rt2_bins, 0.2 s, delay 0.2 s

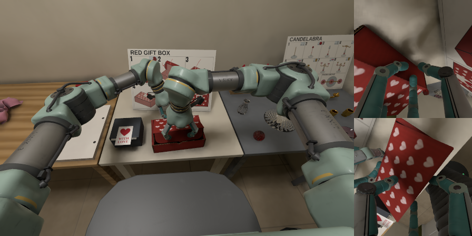R 432 -30 112, 13 1 -99, -99 -6 -13, 73, tips 0 -44 146, 38 24 146, -38 25 147. L 559 -21 55, -17 -39 -91, 99 -7 -16, 25, tips 0 21 147, 18 -9 147, -18 -10 146. Base. Camera 104 -5 561, 65 -4 -75, -6 -100 0

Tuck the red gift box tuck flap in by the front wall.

0 125 127 122 128 128 128 128 128 128 128 127 127 128 128 128 128 128 128 128 128 128 128 207 128 128 128 128 128 128 128 127 129 128 128 128
